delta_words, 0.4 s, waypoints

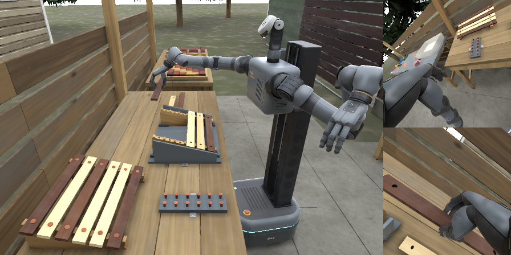R -209 514 1527, -1 100 -8, -100 -1 2, 33, tips 17 24 123, 26 73 124, 6 73 124, -15 73 121. L 473 438 732, 0 100 1, 77 -1 64, 96, tips 17 13 122, 29 -106 123, 6 -107 125, -18 -107 121. Base. Camera 702, 0 47 88, 100 1 0

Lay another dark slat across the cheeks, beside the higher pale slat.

R right 64 near 135 tipaway 0 close 14t502520495i499487497m500495499r500497499 L right 0 B500500500
